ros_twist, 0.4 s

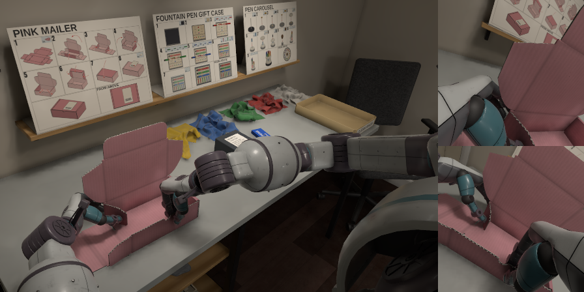R 669 26 54, 2 -1 -100, 100 -6 2, 0, tips 22 46 153, 30 63 155, 5 64 154. L 817 147 39, -5 -83 -56, -100 6 0, 57, tips 21 -19 153, 30 -97 154, 6 -96 154. Base. Camera 109 525 763, 55 -65 -52, -72 -69 10

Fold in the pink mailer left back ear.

right_twist: {linear: {x: 0.000, y: 0.000, z: 0.000}, angular: {x: 0.00, y: 0.00, z: 0.00}}
right_gripper: {position: 0.000}
right_thumb: {thumb_x: 0.000, thumb_y: 0.000, thumb_z: 0.000}
right_index: {index_x: 0.000, index_y: 0.000, index_z: 0.000}
right_middle: {middle_x: 0.000, middle_y: 0.000, middle_z: 0.000}
left_twist: {linear: {x: 0.002, y: 0.001, z: -0.003}, angular: {x: 0.00, y: 0.00, z: 0.00}}
left_gripper: {position: 0.055}
left_thumb: {thumb_x: -0.001, thumb_y: -0.001, thumb_z: 0.003}
left_index: {index_x: 0.000, index_y: 0.000, index_z: 0.000}
left_middle: {middle_x: 0.000, middle_y: 0.000, middle_z: 0.000}
cmd_vel: {linear: {x: 0.000, y: 0.000}, angular: {z: 0.000}}
